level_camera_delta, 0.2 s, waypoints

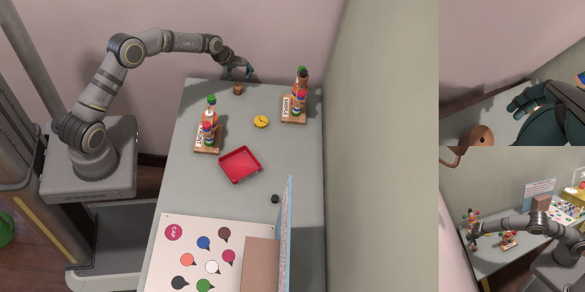R 64 1114 1078, 0 100 -1, 97 0 25, 50, tips 13 8 105, 18 71 105, 3 71 105. Base. Camera 1961, -1 83 56, 100 1 0

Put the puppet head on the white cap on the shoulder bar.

R500521500500500500501t500500500i500500500m500501499 B500500500
